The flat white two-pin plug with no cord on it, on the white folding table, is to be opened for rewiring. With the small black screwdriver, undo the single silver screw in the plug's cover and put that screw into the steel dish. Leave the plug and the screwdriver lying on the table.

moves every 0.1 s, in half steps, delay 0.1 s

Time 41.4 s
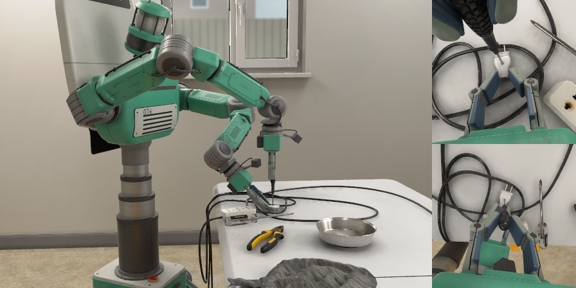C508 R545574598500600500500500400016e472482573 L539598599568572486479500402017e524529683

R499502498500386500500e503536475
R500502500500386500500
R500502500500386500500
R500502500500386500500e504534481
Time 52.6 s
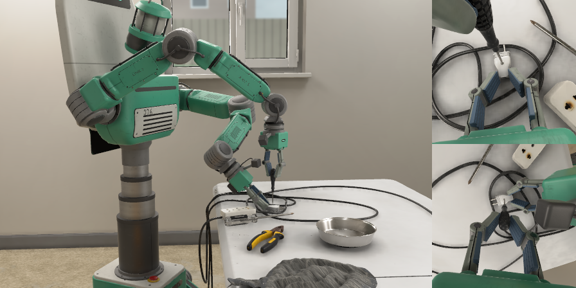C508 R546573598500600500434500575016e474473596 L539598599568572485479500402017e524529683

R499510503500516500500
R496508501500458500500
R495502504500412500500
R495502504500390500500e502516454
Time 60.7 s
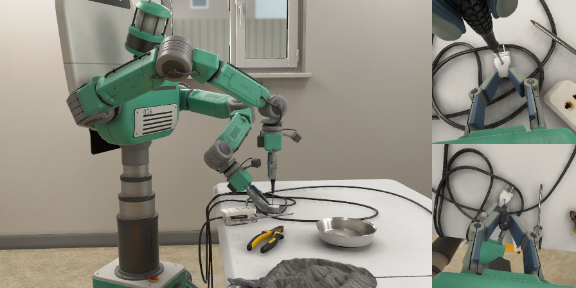C508 R545574598500600500511500401016e472483573 L539598599568572485479500402017e524529683

R499502498500386500500e502536473
R499502498498384501500
R499502498498384501500
R500502500500384500500e504536483
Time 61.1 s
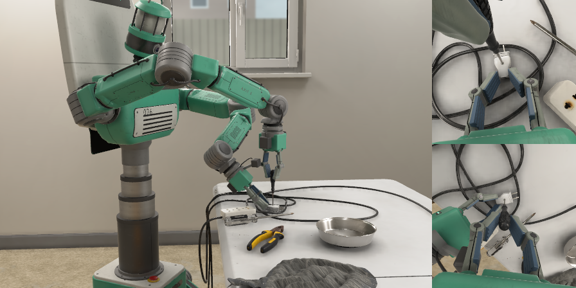C508 R545574597500600500581500441016e471488567 L539598599568572485479500402017e524529683

R500502500500384500500
R502502499500384500500
R503502501500384500500e504534488
R501502504498386501500
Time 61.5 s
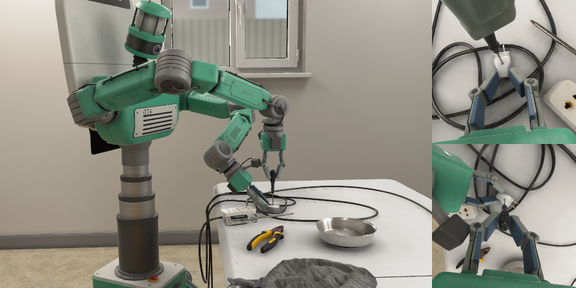C508 R546574597500600500598500520016e471492564 L539598599568572486479500402017e524529683

R501502502500386500500
R501502502500384500500e503530490
R501502504500384500500
R500502504500384500500
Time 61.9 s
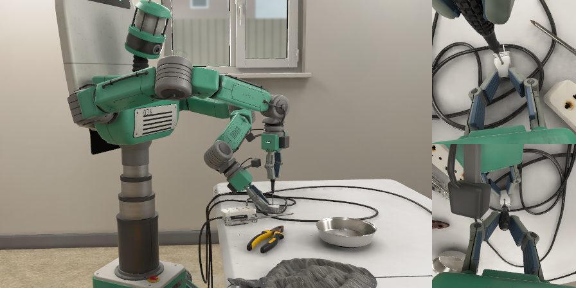C508 R546574597500600500551500586016e472497562 L539598599568572485479500402017e524529683

R500502504500392500500e505526496
R499502503500430500500
hold
hold
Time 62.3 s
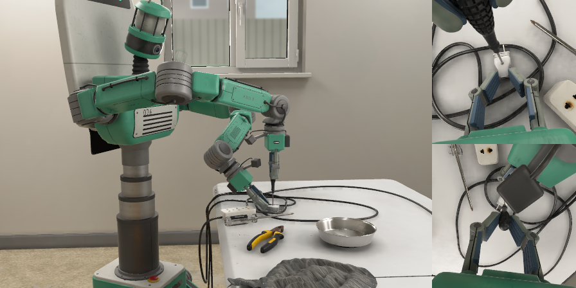C508 R546574597500600500492500600016e472500561 L539598599568572486479500402017e524529683

hold
R499494503
R499488503500506500500
R498488501500544500500
R497492499500586500500
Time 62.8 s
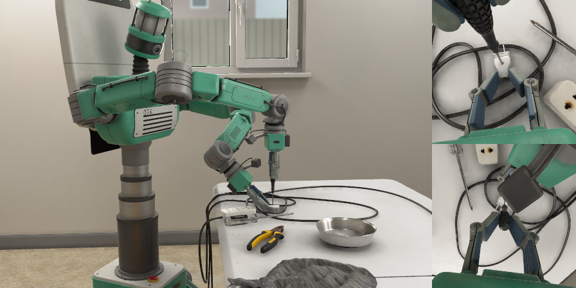C508 R546573597500600500494500600016e472500561 L539598599568572486479500402017e524529683

R497494499500608500500e503490507
R497494499500612500500
R496496500500614500500e503490507
R494496502498612501500
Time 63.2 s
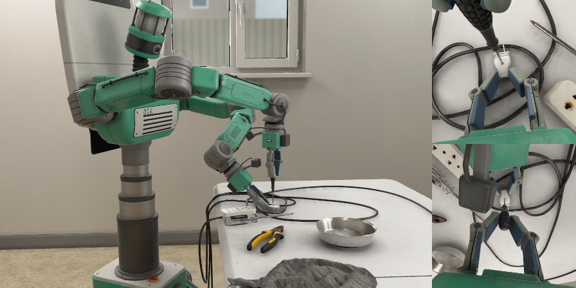C508 R546572597500600500561500579016e471496562 L539598599568572485479500402017e524529683

R496496501498612501500e502488512
R496498501500614500500
R496498501500614500500
R495496504500612500500e501486513
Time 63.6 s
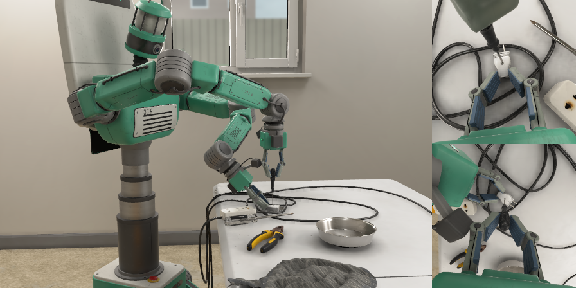C508 R545573596500600500600500508016e471492564 L539598599568572485479500402017e524529683

R496494506500612500500
R495496504500612500500
R497496503500614500500e504482520
R498496505500614500500
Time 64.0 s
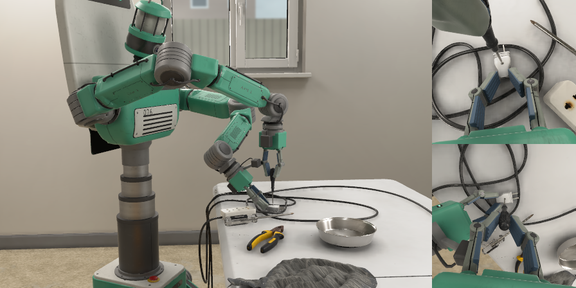C508 R545572597500600501573500432016e471487568 L539598599568572485479500402017e524529683

R498496505498612501500e507488523
R498496507498612501500
R498496507500612500500
R500496504500614500500e505486530
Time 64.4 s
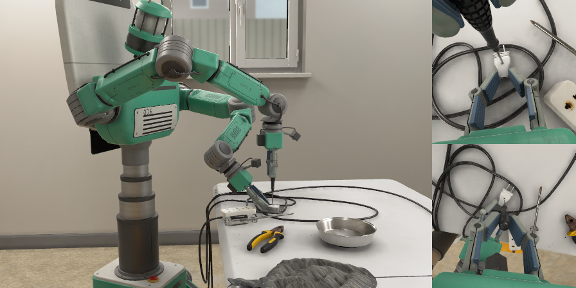C508 R545573597500600500498500400016e472482573 L539598599568572486479500402017e524529683

R500498504500614500500
R501498504500612500500
R501496504500612500500e507490534
R501496504500612500500
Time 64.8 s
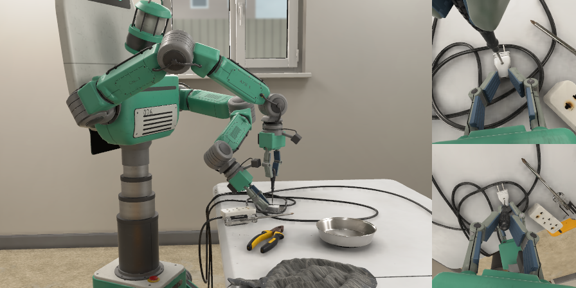C508 R545573598500600500425500434016e472477580 L539598599568572486479500402017e524529683

R501496504500612500500e507492536
R503496501498612501500
R503496501498614501500e506496538
R503496501499614498500
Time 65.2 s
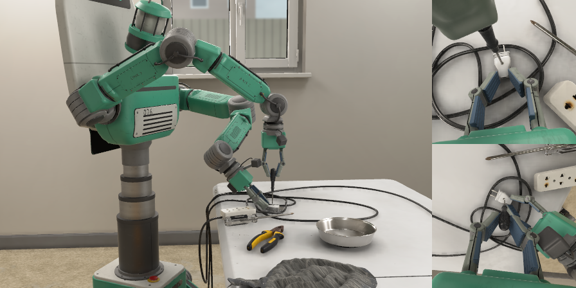C508 R546573598500600500401500511016e473474588 L539598599568572486479500402017e524529683

R500496500499612498500
R498498501500604500500e507502536
R499504503500566500500
R498512501500516500500
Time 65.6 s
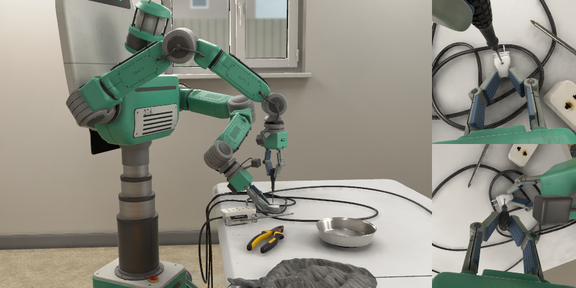C508 R546572598500600500441500580016e474472597 L539598599568572486479500402017e524529683

R498508501498458501500
R497502503498412501500
R495502504500390500500e501518452
R494502502500384500500
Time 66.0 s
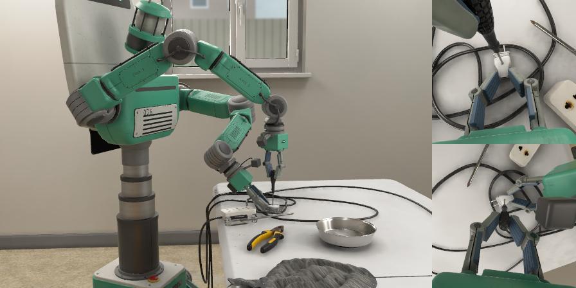C508 R546574598500600499425500566016e474473595 L539598599568572485479500402017e524529683

R494502502501384502500
R494502502501384502500
R494502500501384502500e501528452
R494502500500384500500
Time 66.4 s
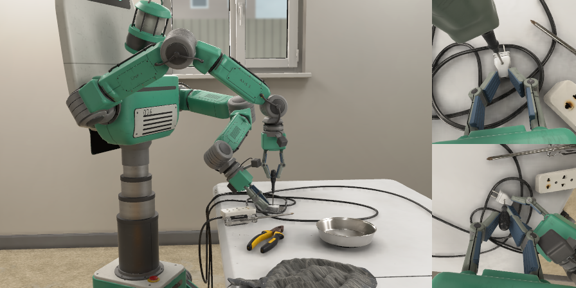C508 R546574598500600499401500489016e473475586 L539598599568572485479500402017e524529683

R494502500500384500500
R496502500501384502500e501532459
R496502500501386502500
R495502498501386502500
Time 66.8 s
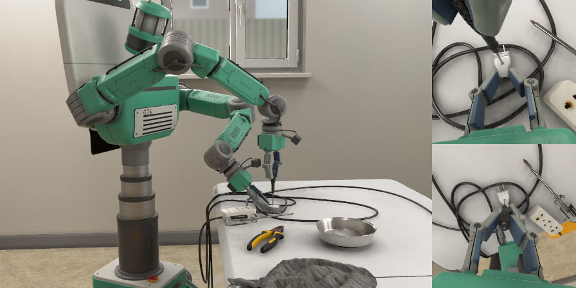C508 R545574598501600500442500419016e472479578 L539598599568572485479500402017e524529683

R495502498500384500500e502536467
R497502497498384501500
R499502498498384501500
R499502498498384501500e505538474
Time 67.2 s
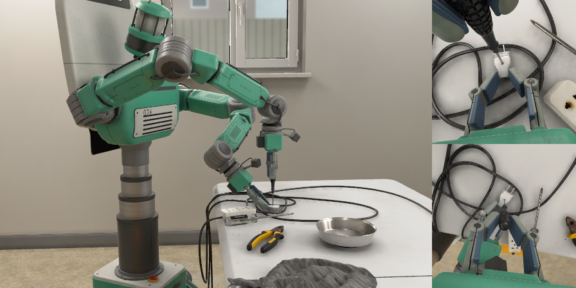C508 R545574597501600500521500402016e471484571 L539598599568572485479500402017e524529683

R499502498500384500500
R499502498500384500500
R500502500500384500500
R502502499498384501500e506536487
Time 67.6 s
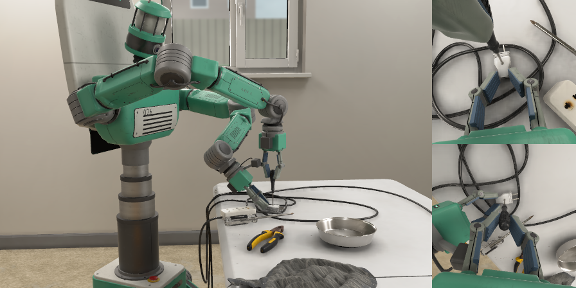C508 R545574597500600501586500450016e471489566 L539598599568572486479500402017e524529683

R502502499498386501500
R503502501500386500500
R501502502500384500500e505530492
R501502502500384500500
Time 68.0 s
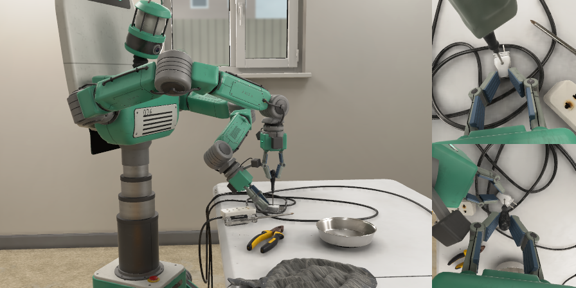C508 R546574597500600500595500530016e471494564 L539598599568572485479500402017e524529683

R501502502500384500500
R501502504500384500500e504528494
R500502504500386500500
R500502504500392500500
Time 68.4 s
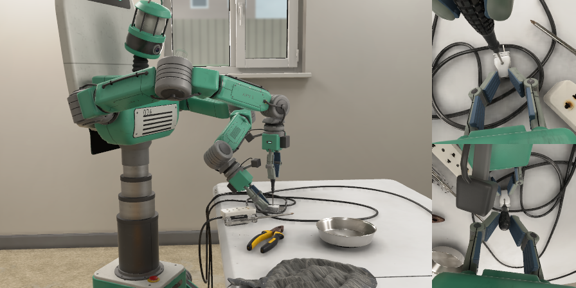C508 R546574597500600500541500591016e472498562 L539598599568572485479500402017e524529683

R499502503500430500500e506522498
R499502503
R498502501500494500500
hold
